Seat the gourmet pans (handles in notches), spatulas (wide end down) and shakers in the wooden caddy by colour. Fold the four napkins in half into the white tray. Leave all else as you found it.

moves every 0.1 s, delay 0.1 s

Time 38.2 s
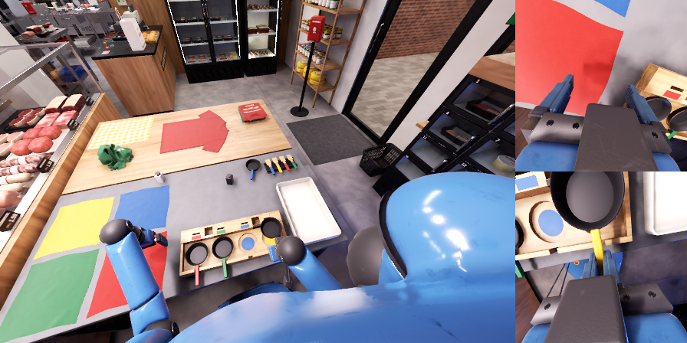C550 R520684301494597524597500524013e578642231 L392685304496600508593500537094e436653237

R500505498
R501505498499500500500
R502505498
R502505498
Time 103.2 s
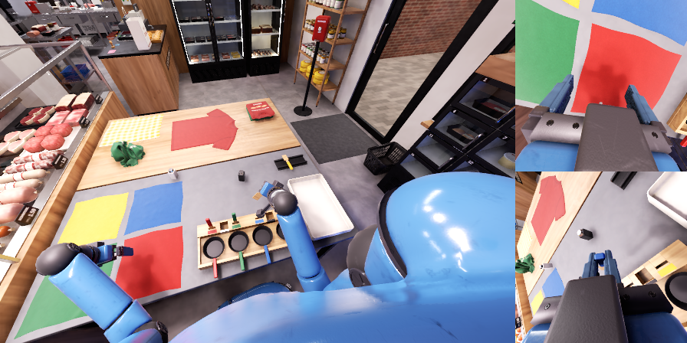C550 R509655359481566572587546480015e551654254 L366678293490597524593500537094e430653236

R493501484504489488500
R492502484503489488500
R492502485503489487500
R493502485504488487500
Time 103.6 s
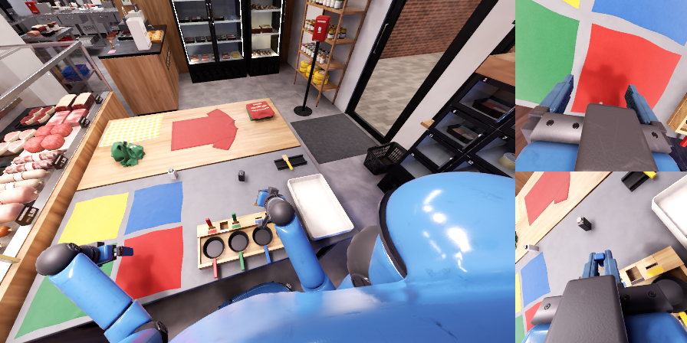C550 R506655352481566573596529499015e555653249 L365678293490597524593500537094e430653236

R493503485504488488500
R493505485503490489500
R493508487503491490500
R495513490502493493500
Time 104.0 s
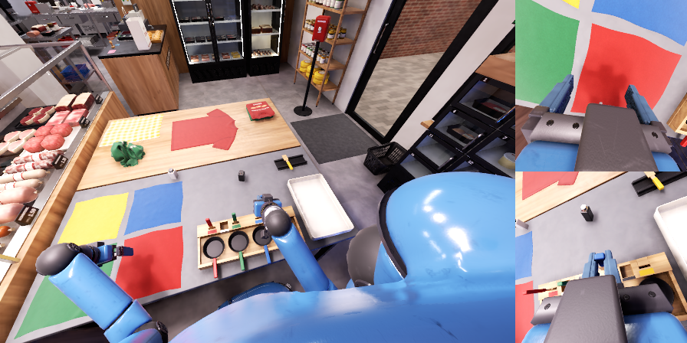C550 R503657345481565573598510516015e560652247 L366678293490597524593500537094e430653236

R497517493502495495500
R498515496501497497500
R499511498
R500505499500499500500
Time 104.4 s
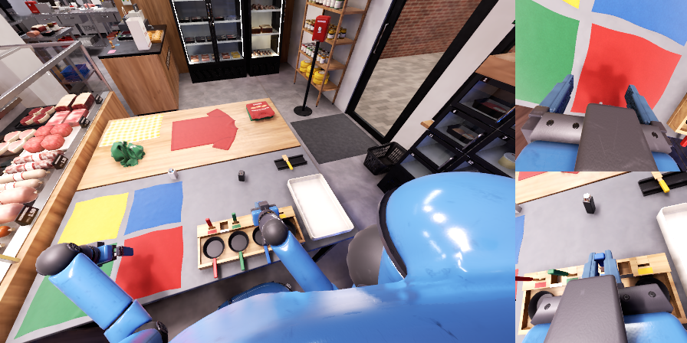C550 R501663342481565574597501525015e565650244 L366678293490597524593500537094e430653236

hold
R500500500
hold
hold
R500502500
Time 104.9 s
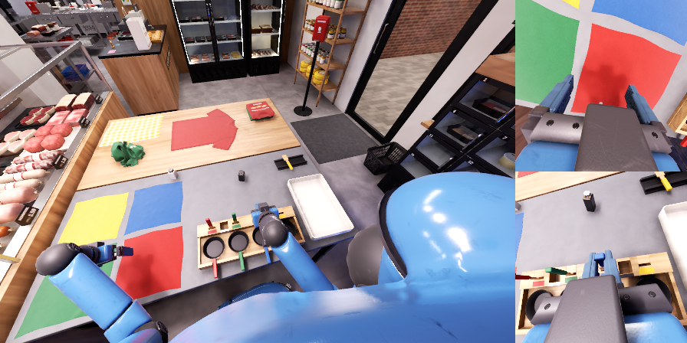C550 R501665342480565574597501526015e566650243 L366678293490597524593500537094e430653236

R499504501
R499505501
R499504500
R500505499
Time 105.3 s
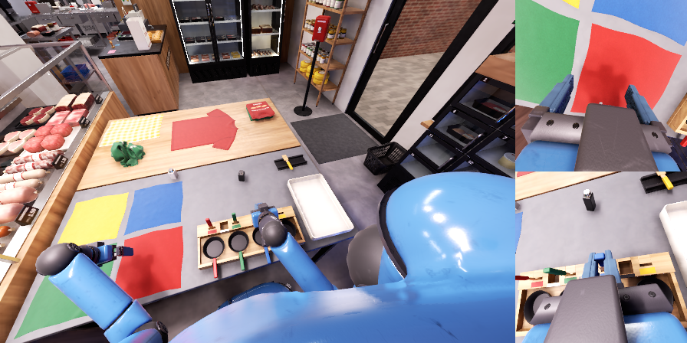C550 R500666342480564574597501525015e566650244 L366678293490597524593500537094e430653236

R500500500
hold
hold
hold
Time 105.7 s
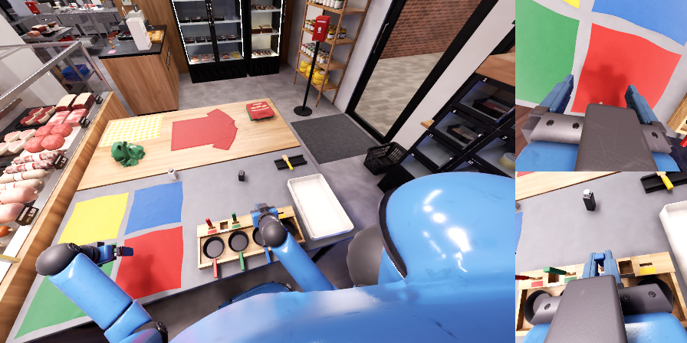C550 R500666342480565574597501525015e566650244 L366678293490597524593500537094e430653236

hold
hold
hold
hold
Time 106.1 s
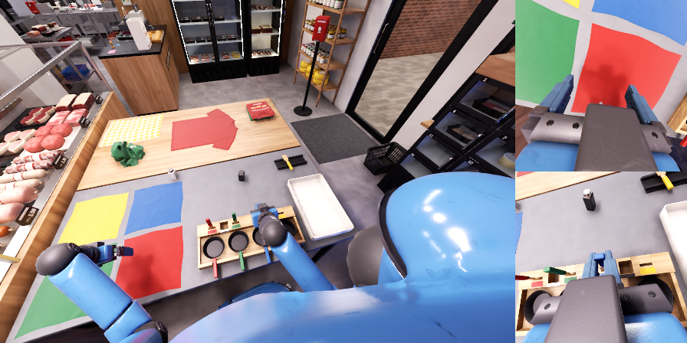C550 R500666342480565574597501525015e566650244 L366678293490597524593500537094e430653236

hold
hold
hold
hold
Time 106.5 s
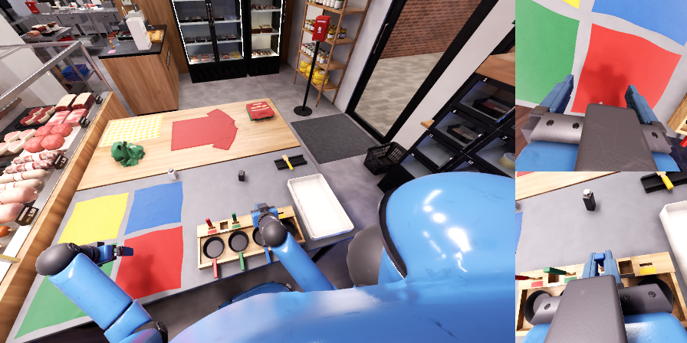C550 R500666342480565574597501525015e566650244 L366678293490597524593500537094e430653236

hold
hold
hold
R500500499
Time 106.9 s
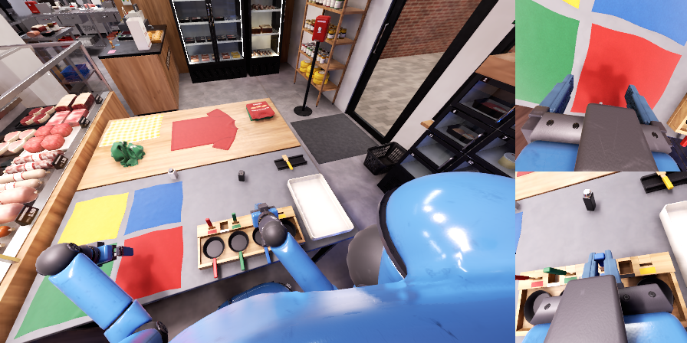C550 R500666342480565574597501525015e566650244 L366678293490597524593500537094e430653236

R501501498
R501503498
R500504499
R500505500
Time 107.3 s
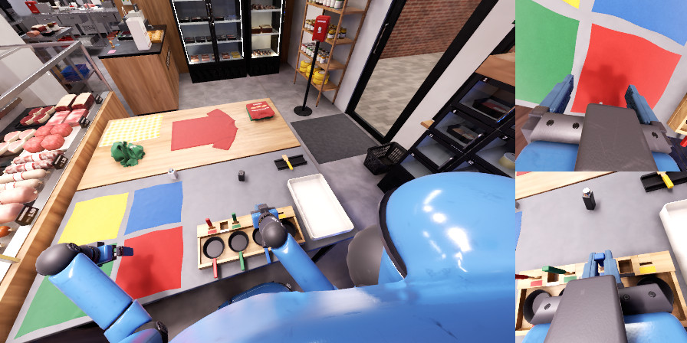C550 R501667342480565574597501525015e566650243 L365678293490597524593500537094e430653236

R500506500
R500505500
R500505500
R500505500
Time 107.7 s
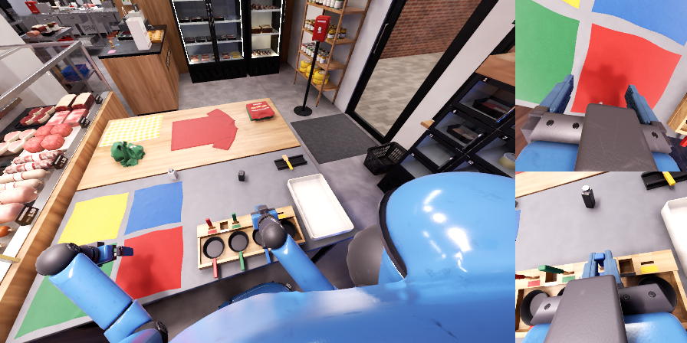C550 R501669342480565574597501525015e567650243 L366678293490597524593500537094e430653236

R500505500
R500505500
R500505500
R501505500
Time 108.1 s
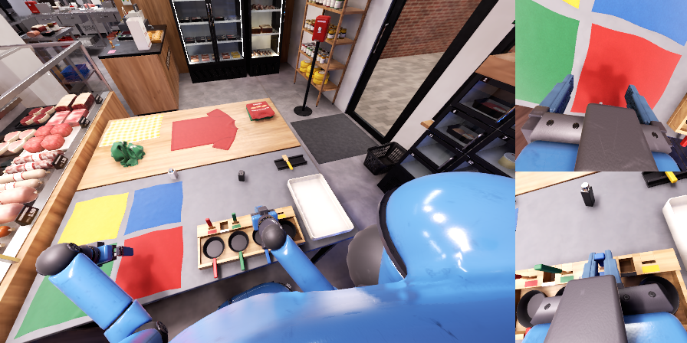C550 R500672342480565574597501526015e567649242 L366678293490597524593500537094e430653236

R501505500
R500505500
R500505500
R500505499
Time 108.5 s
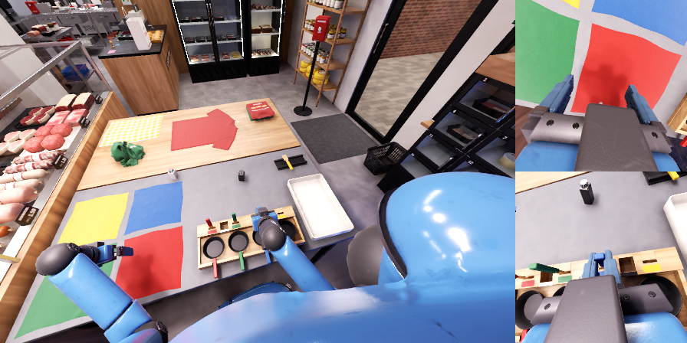C550 R501674342480565574597501525015e567649242 L366678293490597524593500537094e430653236

R500503500
R500500500
hold
hold
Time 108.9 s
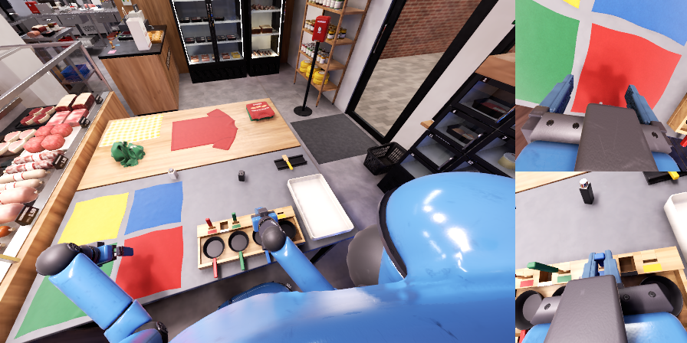C550 R501675342480564574597501525015e568649242 L366678293490597524593500537094e430653236

hold
hold
hold
hold
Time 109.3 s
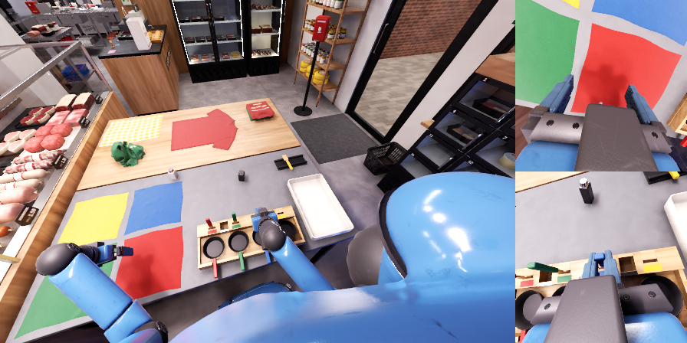C550 R501675342480565574597501525015e567649242 L366678293490597524593500537094e430653236

R500500500500500500518
hold
hold
hold
hold
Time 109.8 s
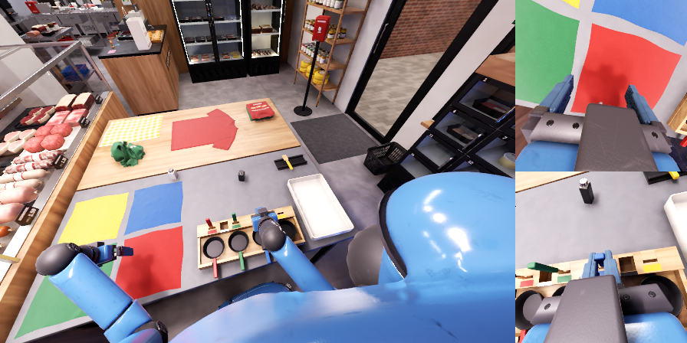C550 R501675342480565574597501525024e568649242 L366678293490597524593500537094e430653236

hold
hold
hold
hold
